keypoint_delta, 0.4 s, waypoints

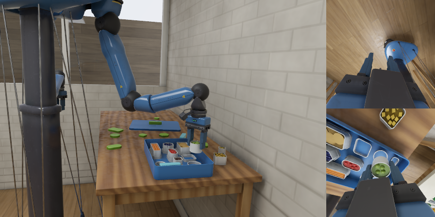R 154 329 982, 0 100 0, 76 0 -65, 51. L -699 327 1639, 0 100 0, 90 0 -44, 42. Base. Camera 434, 1 18 98, 100 -4 0

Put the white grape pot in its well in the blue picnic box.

R497511499507500494492500507 L502499500499501499499501499 B500499500
